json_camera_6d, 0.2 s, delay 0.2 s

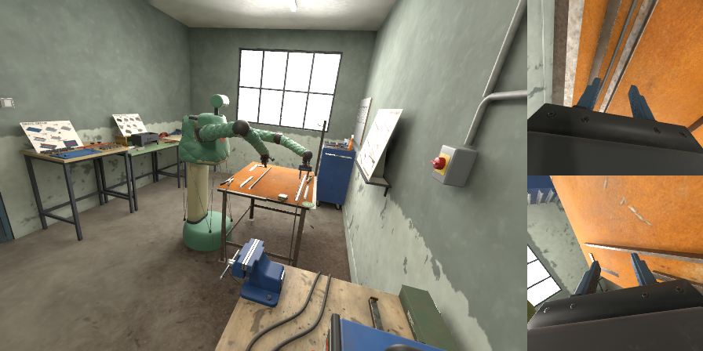R 29 -111 2117, 13 47 87, -26 87 -42, 55. L 352 23 1943, -11 94 32, -98 -15 10, 51. Base. Camera 736, 9 -94 -32
{"right": {"position": [0.029, -0.111, 2.117], "rotation": [0.955, 0.175, -0.237, -0.264, 0.866, -0.424], "gripper": 0.055}, "left": {"position": [0.352, 0.023, 1.943], "rotation": [-0.140, 0.309, -0.941, -0.984, -0.146, 0.098], "gripper": 0.051}, "base": [0.000, 0.000, 0.000]}

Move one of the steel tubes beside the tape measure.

{"right": {"position": [0.029, -0.111, 2.116], "rotation": [0.955, 0.177, -0.237, -0.265, 0.867, -0.422], "gripper": 0.055}, "left": {"position": [0.379, 0.066, 1.918], "rotation": [-0.274, 0.281, -0.920, -0.956, -0.179, 0.231], "gripper": 0.051}, "base": [0.000, 0.000, 0.000]}
